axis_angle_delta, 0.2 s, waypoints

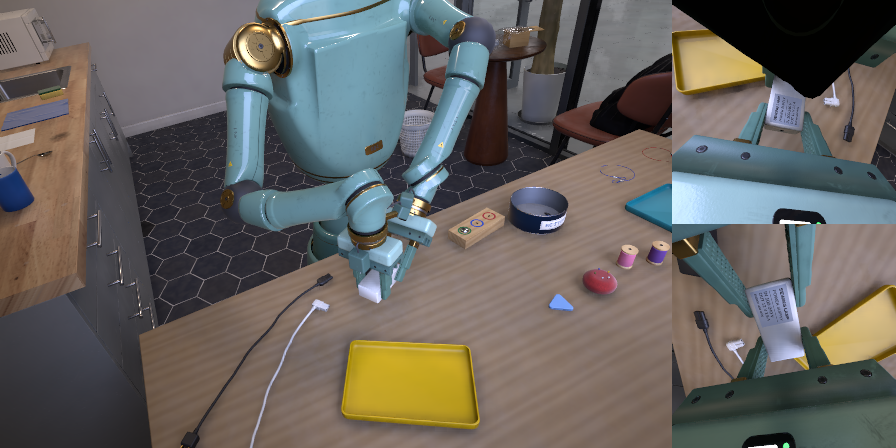R 465 -286 94, 0 1 -100, 96 28 0, 45. L 450 -234 92, 20 -71 -67, -96 -27 1, 45. Camera 913 -635 668, -68 43 -59, 60 79 -11

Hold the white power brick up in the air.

right position: 0.0 0.0 0.1; rotation: 0.39 -0.09 -0.91 0.1; gripper: 3.5
left position: 0.0 0.0 0.0; rotation: 0.51 0.26 -0.82 0.1; gripper: 3.5
